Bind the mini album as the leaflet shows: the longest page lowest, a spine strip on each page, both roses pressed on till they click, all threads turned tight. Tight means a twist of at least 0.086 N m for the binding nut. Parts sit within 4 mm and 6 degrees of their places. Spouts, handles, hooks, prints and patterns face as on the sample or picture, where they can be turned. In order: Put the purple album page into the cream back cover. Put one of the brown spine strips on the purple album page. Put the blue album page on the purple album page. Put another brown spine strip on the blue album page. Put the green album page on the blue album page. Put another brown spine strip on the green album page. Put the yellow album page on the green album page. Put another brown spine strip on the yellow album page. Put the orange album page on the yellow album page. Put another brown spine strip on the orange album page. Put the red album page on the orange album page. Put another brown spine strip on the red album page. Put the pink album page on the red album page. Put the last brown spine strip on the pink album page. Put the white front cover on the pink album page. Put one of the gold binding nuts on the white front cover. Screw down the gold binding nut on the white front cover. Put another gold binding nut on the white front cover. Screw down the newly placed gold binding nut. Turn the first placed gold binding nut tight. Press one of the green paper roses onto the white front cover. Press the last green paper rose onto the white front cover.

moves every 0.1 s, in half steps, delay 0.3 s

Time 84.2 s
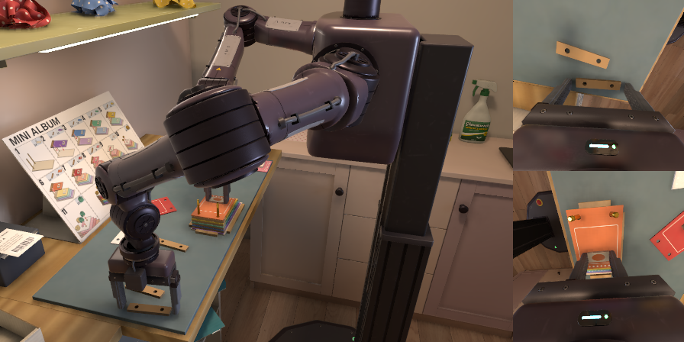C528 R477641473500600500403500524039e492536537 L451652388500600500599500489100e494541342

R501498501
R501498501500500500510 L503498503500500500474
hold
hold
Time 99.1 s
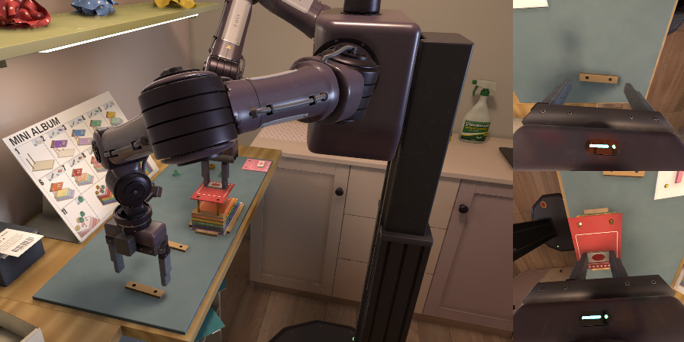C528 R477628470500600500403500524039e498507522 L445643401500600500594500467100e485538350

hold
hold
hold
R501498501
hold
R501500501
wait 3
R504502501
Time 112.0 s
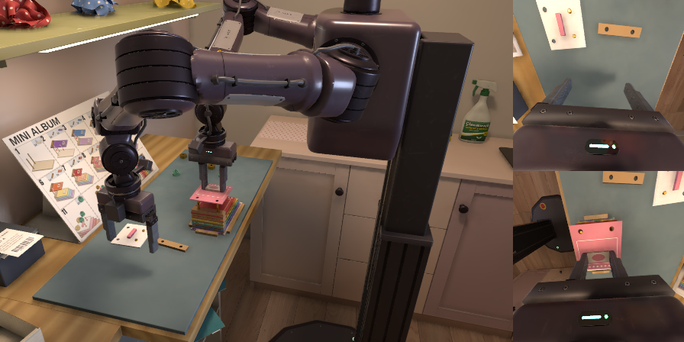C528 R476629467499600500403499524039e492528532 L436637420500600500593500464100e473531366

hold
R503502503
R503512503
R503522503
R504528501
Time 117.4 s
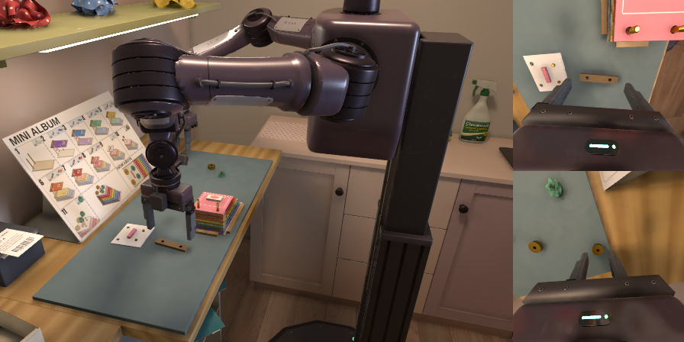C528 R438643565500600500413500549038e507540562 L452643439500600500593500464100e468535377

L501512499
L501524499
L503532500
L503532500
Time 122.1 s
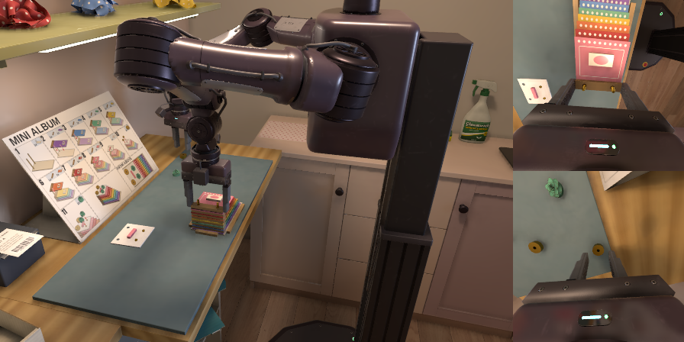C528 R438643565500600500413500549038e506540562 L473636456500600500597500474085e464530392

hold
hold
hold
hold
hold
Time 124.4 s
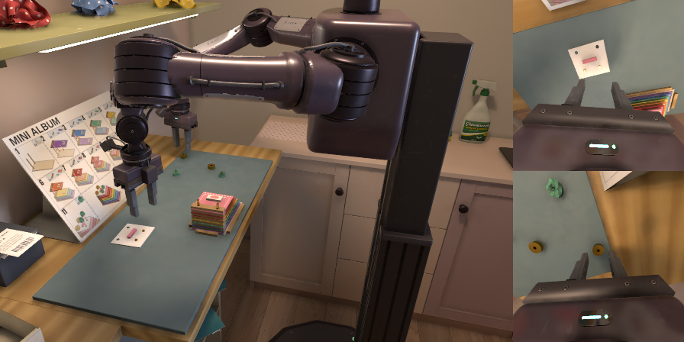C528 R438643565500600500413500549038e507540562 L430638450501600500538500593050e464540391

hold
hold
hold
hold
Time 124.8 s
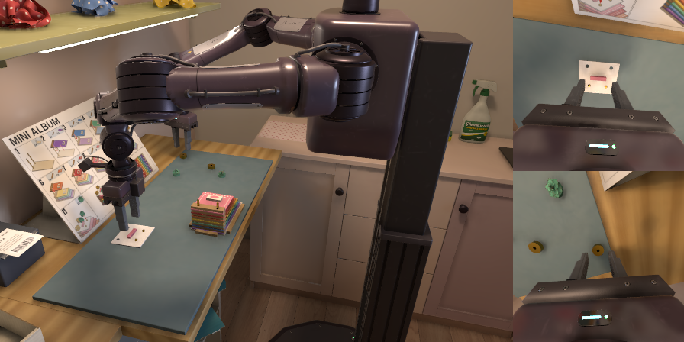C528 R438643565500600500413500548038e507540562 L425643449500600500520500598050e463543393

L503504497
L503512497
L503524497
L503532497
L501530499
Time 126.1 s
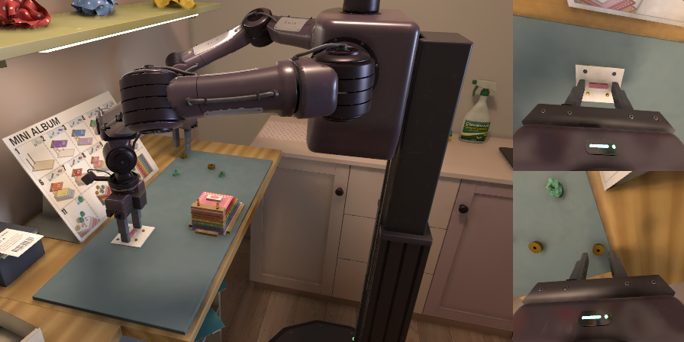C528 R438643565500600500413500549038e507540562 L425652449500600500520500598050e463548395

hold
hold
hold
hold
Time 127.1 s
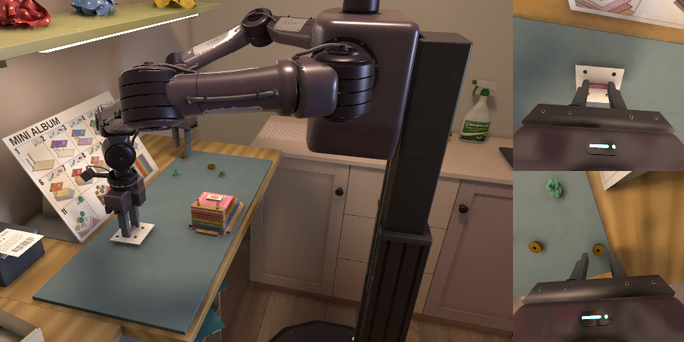C528 R438643565500600500413500549038e507540562 L425647449500600500519500598035e463544392

L602444523499414499500e504468493
L612472524499408499500e500502494
L610488525500406500500e497516503
L609498524501406499500e496520513
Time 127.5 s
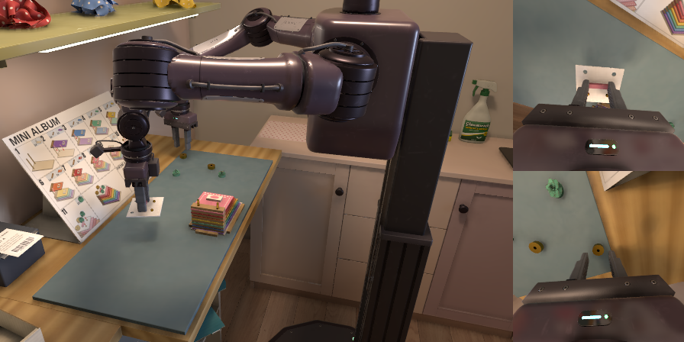C528 R438643565500600500413500549038e507540562 L437630452499600501482499598035e465535388

L599500523501414499500e496508527
L585498520500426500500e496482535
L561500513499446499500e497474531
L533502507500468497500e500478523
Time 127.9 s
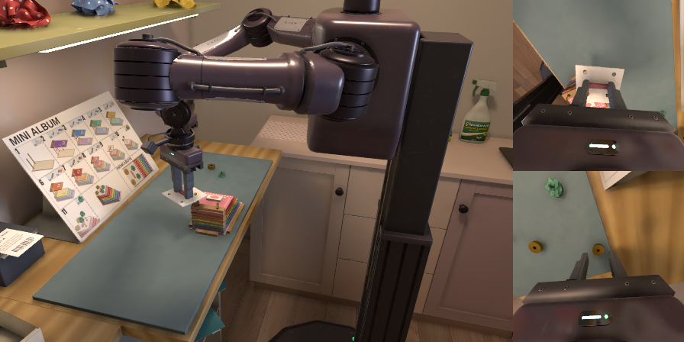C528 R438643565500600500413500549038e506540562 L461627458499600500423499563035e464536387

L513506501501486499500e501486513
L503510497e500492503
L501508496e500496503
hold
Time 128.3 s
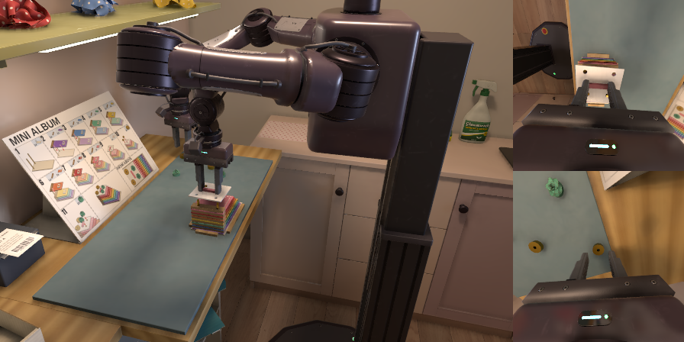C528 R438643565500600500413500549038e506540562 L475627461500600500403500526035e464531394

hold
hold
L500500500
L501500501500498500500
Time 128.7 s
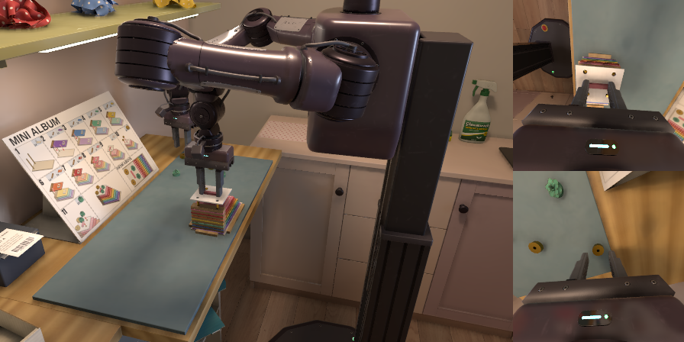C528 R438643565500600500413500548038e506540562 L475629461500600500403500525035e464531394

L503504500
L501510499
L501518499
L501522499
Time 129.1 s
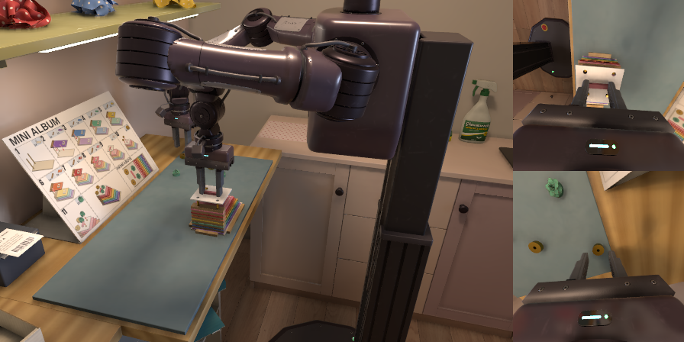C528 R438643565500600500413500549038e506540562 L475629462500600500403500524035e464531395

L503516497
L503506497
L501502499
hold
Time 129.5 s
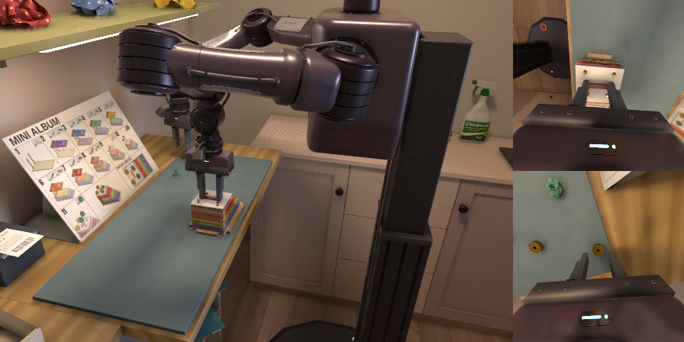C528 R438643565500600500413500549038e506540562 L475633462500600500403500524035e464533396

hold
R503504497
R503512497
R503522497
R503528497
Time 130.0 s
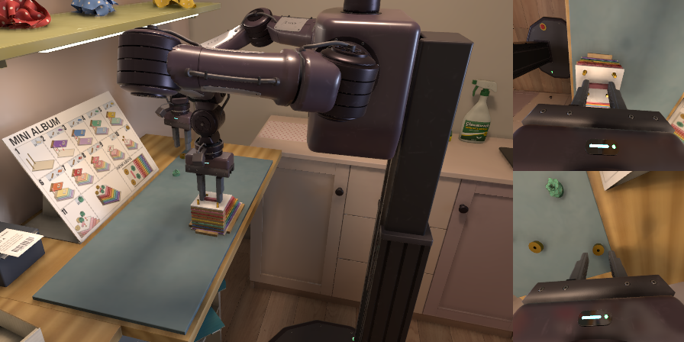C528 R438643565500600500413500549038e506540562 L475634462500600500403500524035e463534396

R503526500
R503520500
R501508499
hold
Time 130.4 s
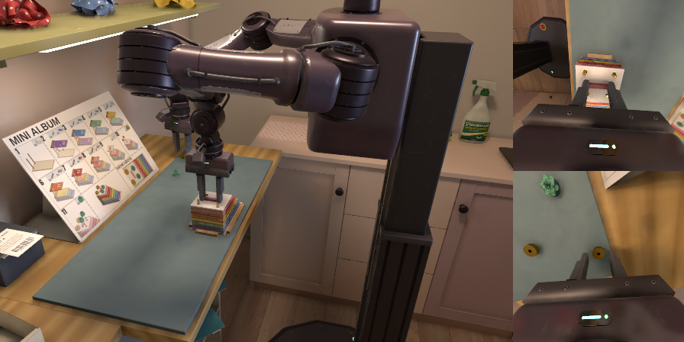C528 R438649565500600500413500549038e505544560 L475634462500600500403500524035e463534396

hold
R503498497500498500474 L503498497500500500510
hold
hold
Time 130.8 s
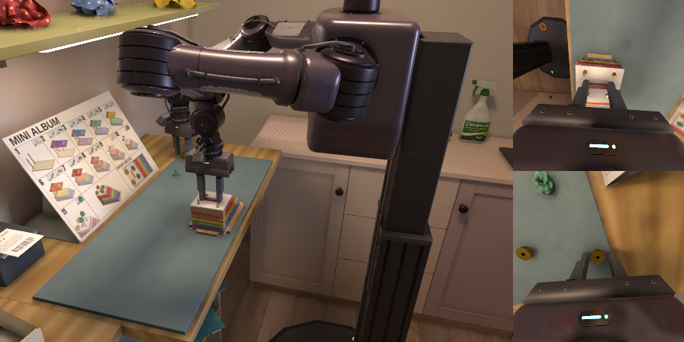C528 R438651565500600500413500549038e505545560 L475634462500600500403500524035e463534396

hold
hold
hold
hold
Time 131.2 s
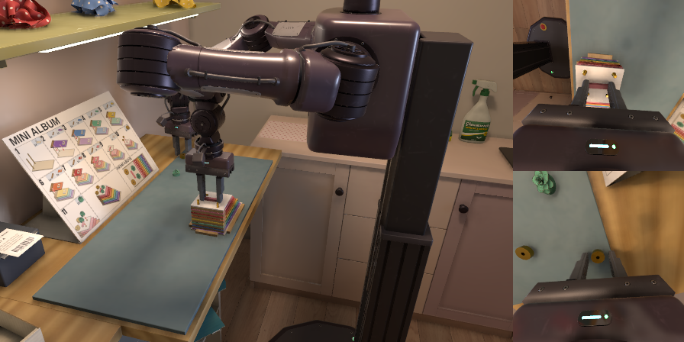C528 R438651565500600500412500548026e505545560 L475634462500600500403500524044e463534396

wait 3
R503482497 L500486497
R504464496 L499468493500500500535
R507438484500498500500 L494442477e511452475
R511416469500494500500 L489426458e521430453
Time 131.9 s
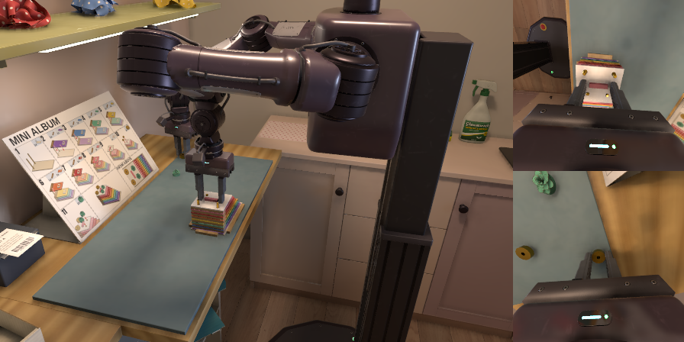C528 R438650565500600500412500548025e505544560 L474633462500600500403500524045e464533395

R520402441500486500500 L477436429e528448424
R527400414501478499500 L465458405e534476404
R528412393501470499500 L458480390e540498395
R531430378500464500500 L455494384e547508397
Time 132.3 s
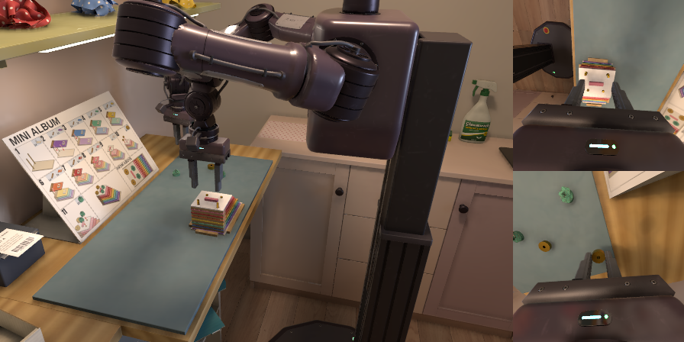C528 R440633558499600500410500543025e509533564 L471619453500600500403500524065e468522384

R534458376500456500500 L453500383e552514405
R535480377500450497500 L458500390e554516415
R534494378499448499500 L466500407e545516438
R534498378499448499500 L475500429e534512458
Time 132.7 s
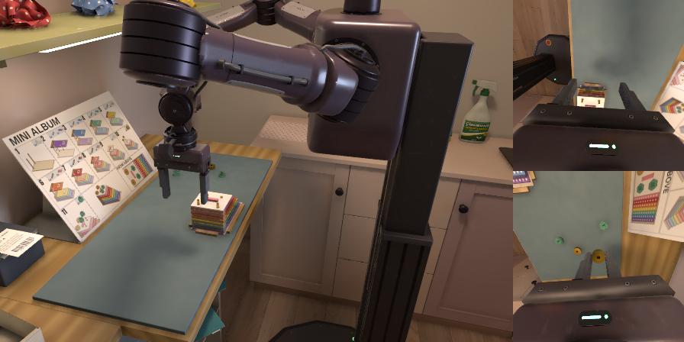C528 R446619536499600501402499521025e511525564 L462617431500600500403500524080e476522366

R535500380499448499500 L484498456
R534500381500448500500 L493498482
R534500381500448500500 L499498496
R535500380497450500500
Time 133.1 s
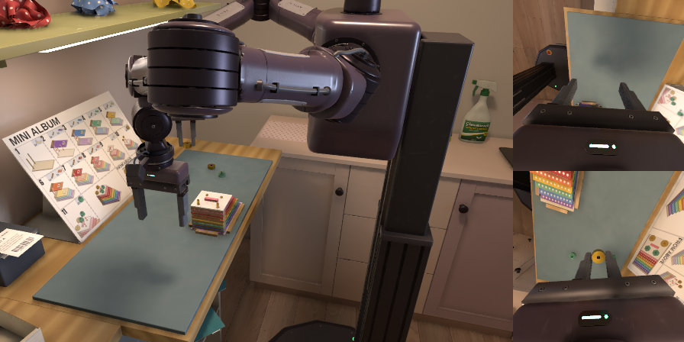C528 R453617509500600501402500481025e506521556 L455617412500600500403500524080e487525350

R535500380497454500500
R534498381500460500500
R531498395500470500500
R525498412500478500500
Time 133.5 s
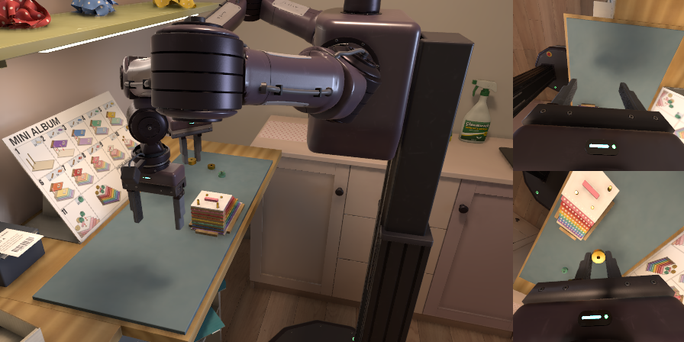C528 R460618482500600500416500445025e498520542 L454617411500600500403500524080e488526349

R518498442499484501500
R511500469499490501500 L503498503
R506506489
R504510499
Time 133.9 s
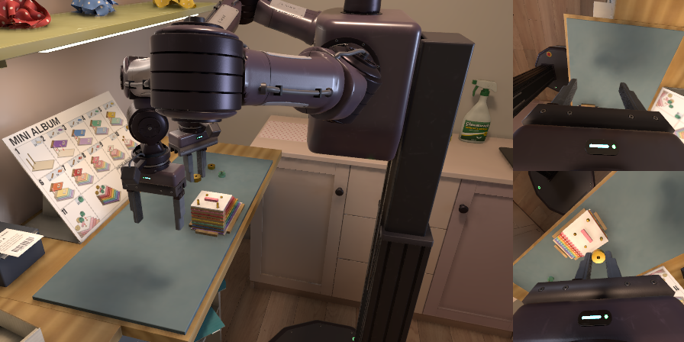C528 R466618459500600501431501428025e492520524 L454617410500600500403500524080e488526349

R503508503
hold
R503500500
hold
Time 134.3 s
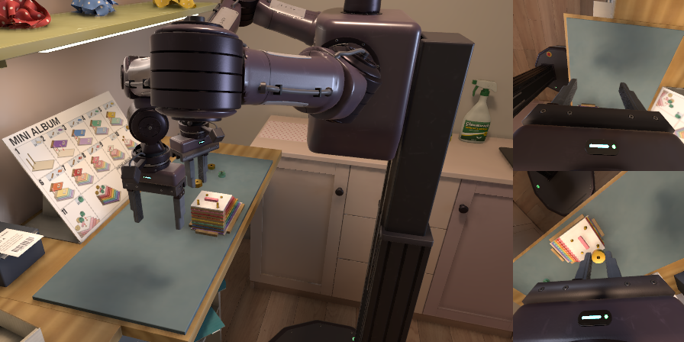C528 R467619457500600500433500426025e492521521 L454617411500600500403500524080e488526349

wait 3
R501498504
R501498507 L503498503
L504498504
hold
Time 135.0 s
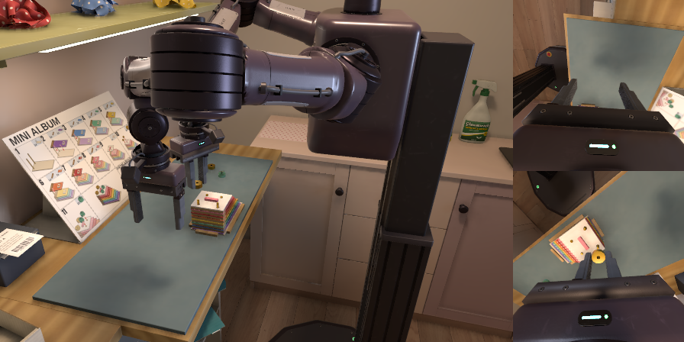C528 R467620457500600500433500426025e492521521 L454617411500600500403500524080e488526349

hold
hold
R503504500
R503512500 L501498501
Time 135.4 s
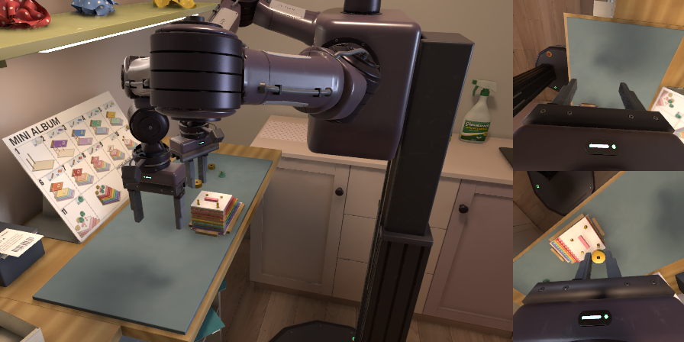C528 R467620457500600500433500426025e492521521 L454617411500600500403500524080e488526349

R504524501
R503534503
R501538501
R501536501
R504526501
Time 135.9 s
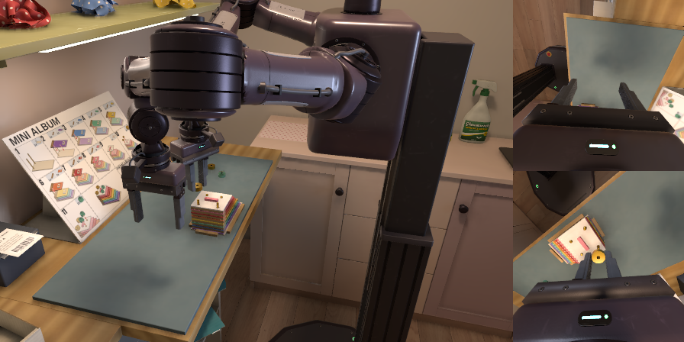C528 R467623457500600501433500426025e491523521 L454617411500600500403500524080e488526350

R504514501
R503506500
hold
R504500501
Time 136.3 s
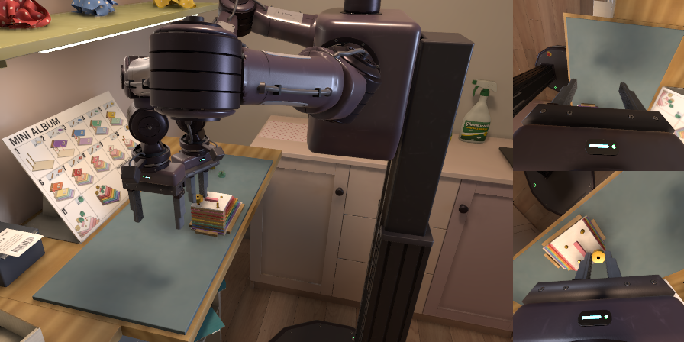C528 R467631457500600501433500426025e490527519 L454617411500600500403500524080e488526350

hold
R504500501499506499500
R504500501499546499500
R504500501500588500500
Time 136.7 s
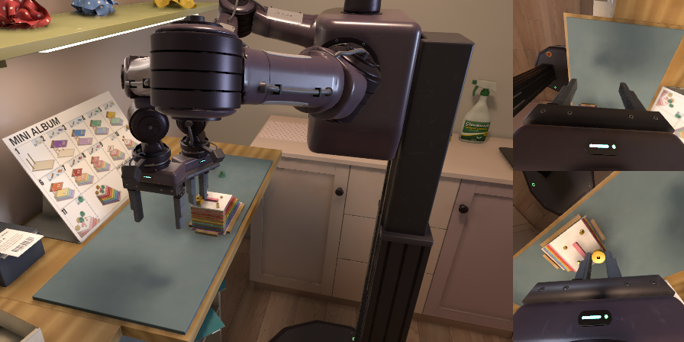C528 R467631457499600500433500426025e490528519 L454617411500600500403500524080e488526350

R504500501500604500500
R504500501500608500500e497524506
R504500501500608500500e499510499
R503500500500608500500e499508499
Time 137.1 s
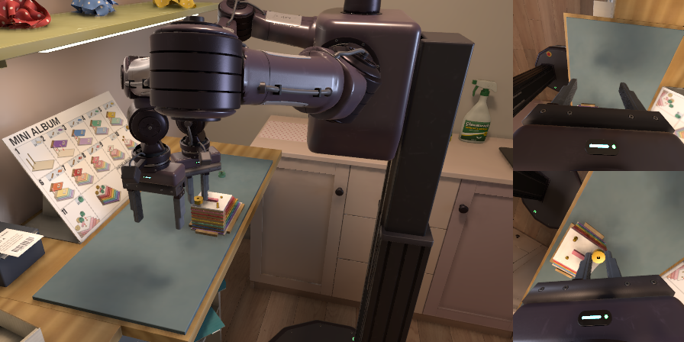C528 R467631457500600500404500472025e489532521 L454617411500600500403500524080e488526349

R503500500500608500500e500500497
R503500500499608501500e500498497
R503500500499606501500e500500500
R503500500500608500500e500496497
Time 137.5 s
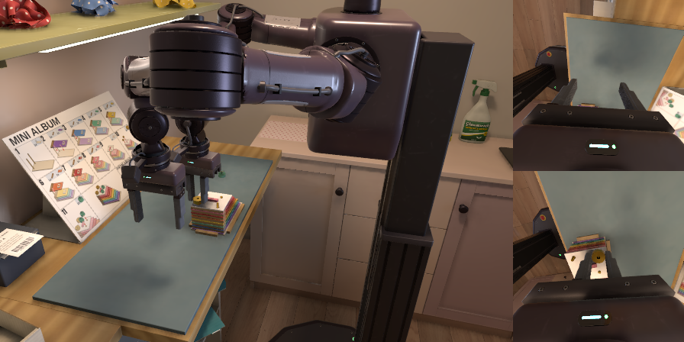C528 R467631457500600501410500543025e489534522 L454617411500600500403500524080e488525349

R503500500500608500500
R501500501500608500500e499506499
R503500503500608500500e500496497
R503500503501608501500e500496494
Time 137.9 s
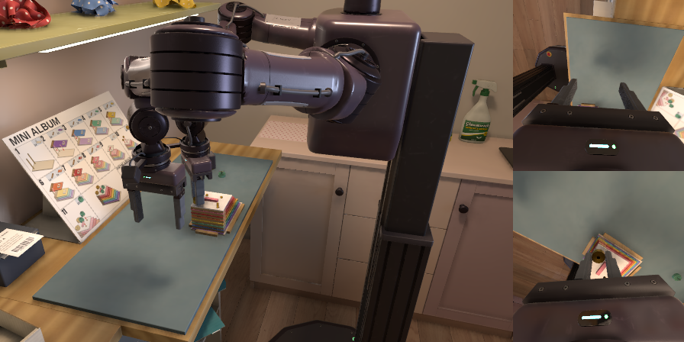C528 R467631457500600500470500595025e489533521 L454617411500600500403500524080e488526349

R503500503500608500500e500504500
R503500503500608500500e499506499
R503500503501608501500e499502493
R503500503500608500500e500500494
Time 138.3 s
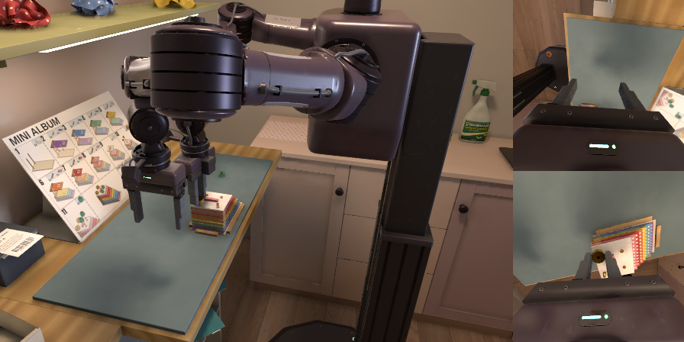C528 R467631457500600500558500581025e489534522 L454617411500600500403500524080e488526349

R503500503500608500500e500498494
R503500503500608500500e499508496
R503500503500608500500e499504496
R503500503500608500500e500498497
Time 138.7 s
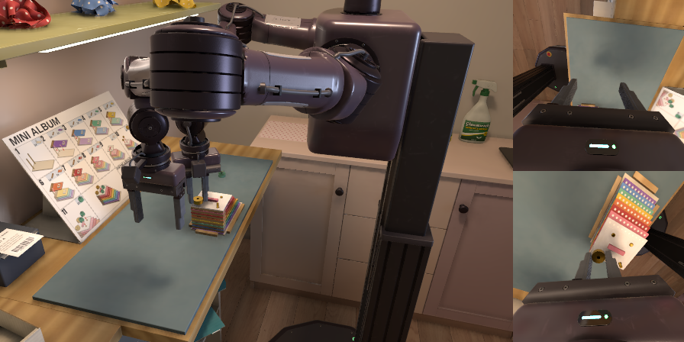C528 R467631457500600500597500522025e489534522 L454617411500600500403500524080e488526350

R503500503500606500500e500500494
R503500503500606500500
R503500503500608500500e499512499
R503500503500602500510e500502497
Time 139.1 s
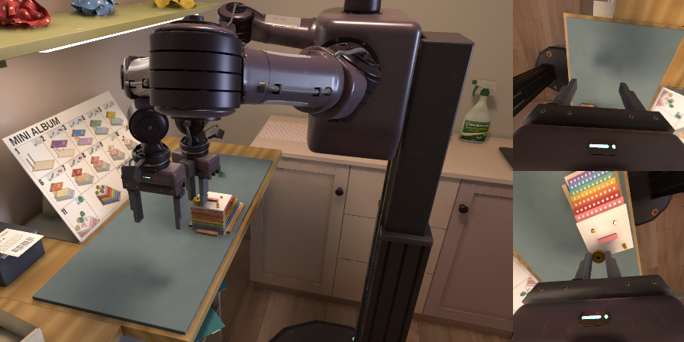C528 R467631457500600500576500436025e489533522 L454617411500600500403500524080e488526350

R504500501500562500508
R504500501500522500500
hold
R501498501501492501500
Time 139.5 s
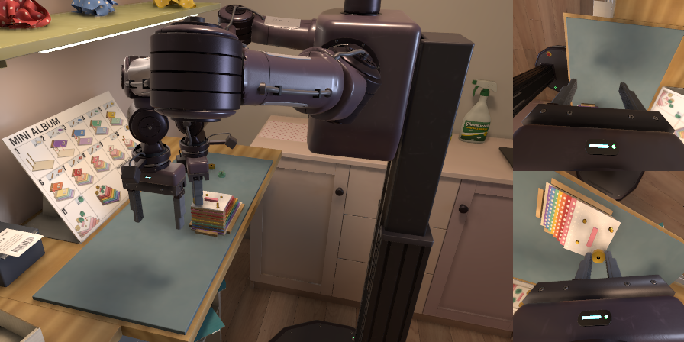C528 R467631457500600500519500402025e489535522 L454617411500600500403500524080e488526349

R501498501501452501500
R501498501500410500500e501472487
R503498500499392499500
R501498501500390500500
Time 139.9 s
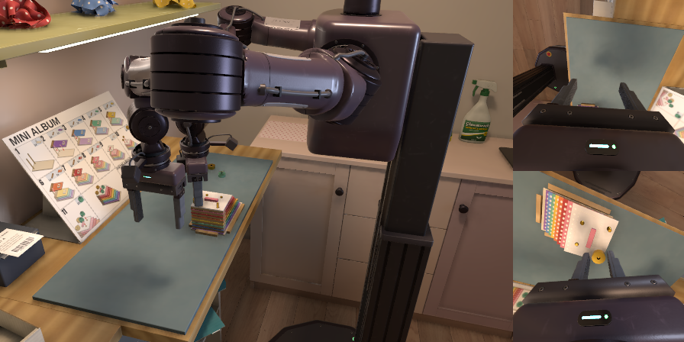C528 R467632457500600501524501403033e489535522 L454617411500600500403500524080e488526349

R503500503500390500500e504466482
R504498501500390500500
R503498500500390500500
R503498500500390500500e507470479
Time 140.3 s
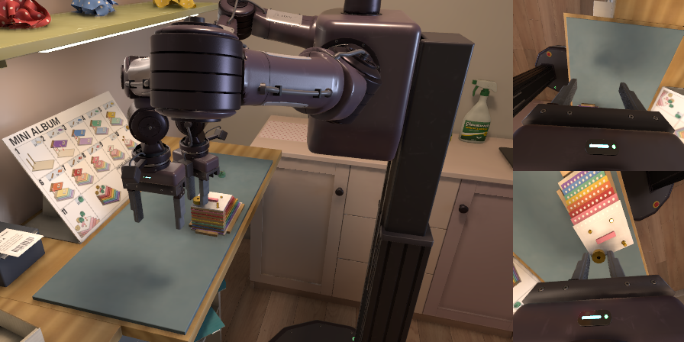C528 R467632457500600500592500460033e490527519 L454617411500600500403500524080e488526350

R503498503500390500500e510464476
R503498503500390500500
R501498501500390500500e504486487
R501498501500390500500e499502499
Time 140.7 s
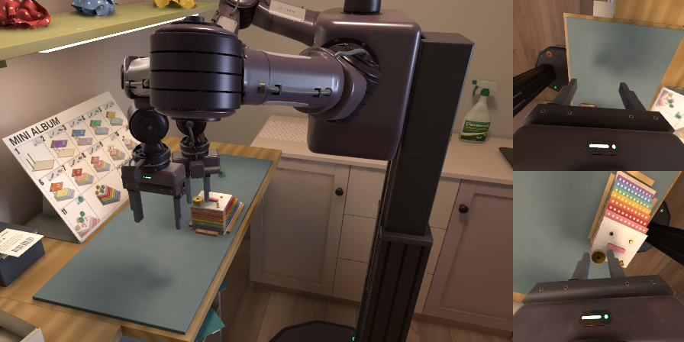C528 R467632457500600501595500533033e491521515 L454617411500600500403500524080e488526350

R501500501499390499500e499504499
R503500503499390499500e501498496
R504498501500390500500e500500497
R503498500500390500500e497506503
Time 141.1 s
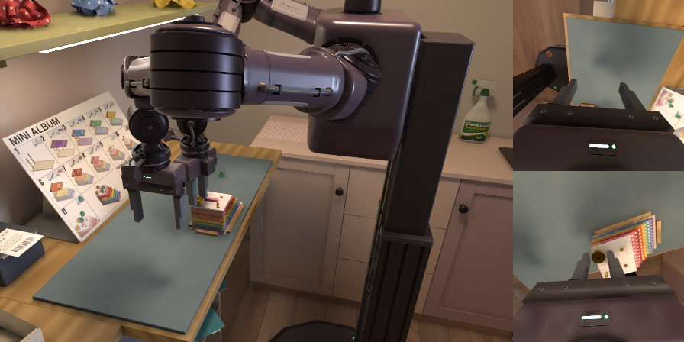C528 R467632457500600501538500592033e492517513 L454617411500600500403500524080e488525350

R503498500500390500500e499504501
R501498501500390500500e500500497
R503498503500390500500e500500497
R503498503500390500500e500500500
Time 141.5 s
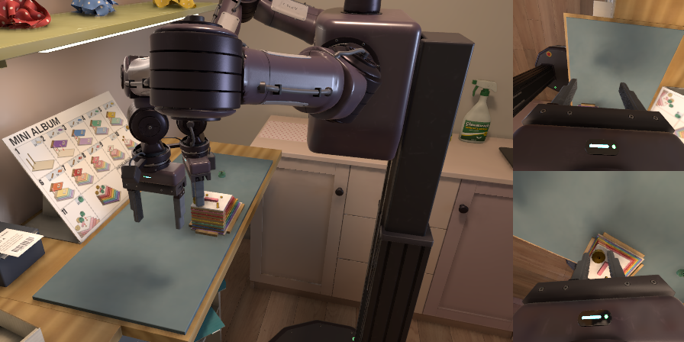C528 R467632457500600501447500585033e492517513 L454617411500600500403500524080e488526350

R501500501500390500500e500500497
R501498501499388499500e500500497
R503498500499390499500e499504501
R503498503500390500500e497506503
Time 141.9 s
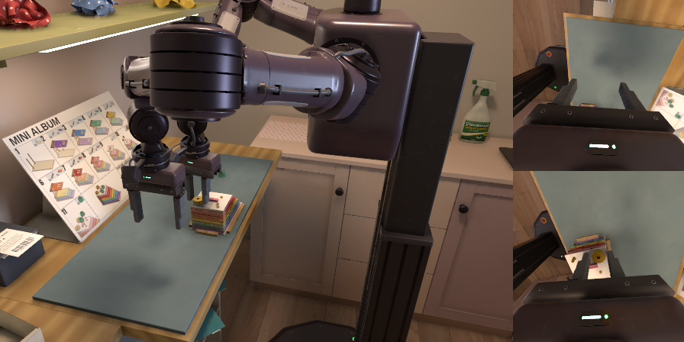C528 R467631457500600501404500527033e493517512 L454617411500600500403500524080e488526350

R503500503500390500500e500498494
R503500500500398500486
R503498500500436500500
R504498501500478500500
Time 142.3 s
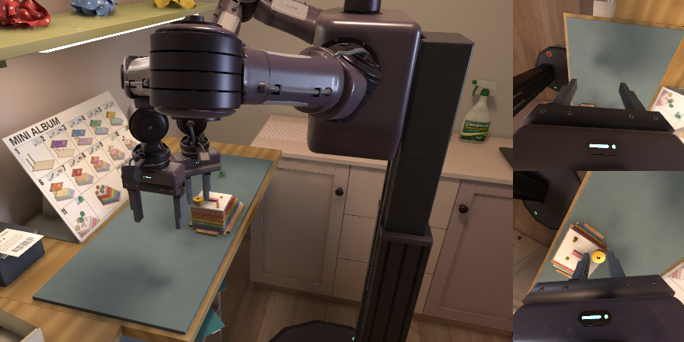C528 R467631457500600500416500446033e492517513 L454617411500600500403500524080e488525350

hold
hold
hold
hold
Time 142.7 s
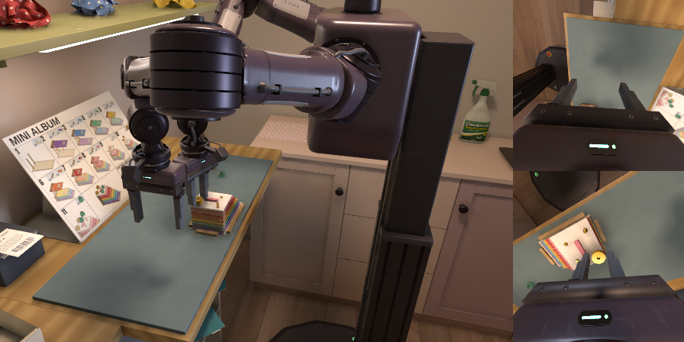C528 R467632457500600501443500418029e494514510 L454617411500600500403500524080e488525350

hold
R501498501500550500490
R501498501500598500500
R503498503499614501500
R503498503499616501500
R504498501500616500500
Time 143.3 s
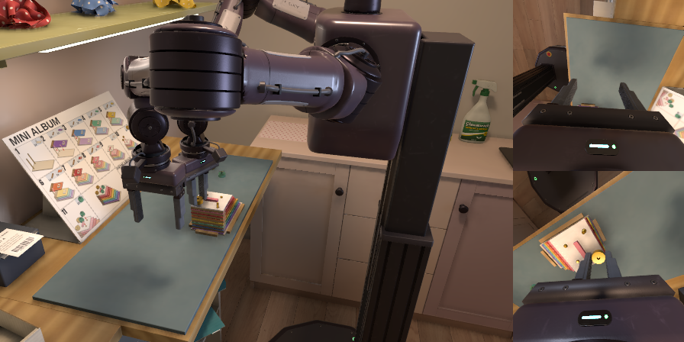C528 R467632457500600501431500428025e493515511 L454617411500600500403500524080e488525350

R503500500500616500500
R503500500500616500500
R503498500500616500500
R504498501499616501500
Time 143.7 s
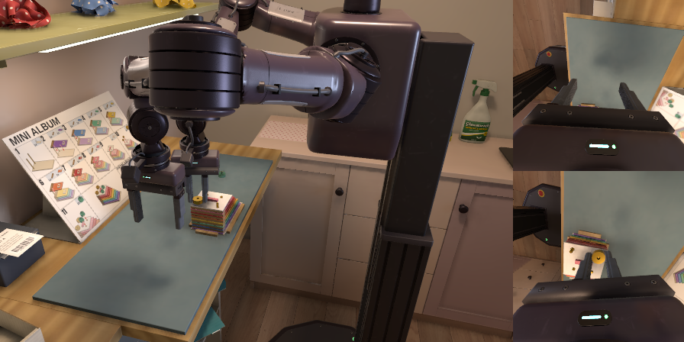C528 R467632457500600500402500518025e490526518 L454617411500600500403500524080e488525350

R504500501500616503500e497530508
R504500501500616500500e499512499
R504500501500616500500e500502497
R504498501500616500500e500500494
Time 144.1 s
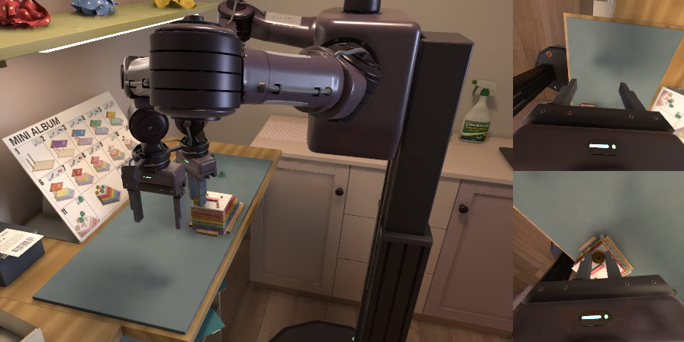C528 R467632457500600500443500582025e489532521 L454617411500600500403500524080e488525350

R504498501500616500500e500494494
R503498500500616500500e499502493
R503498500500616500500e499506496
R503498503500616500500e500500497
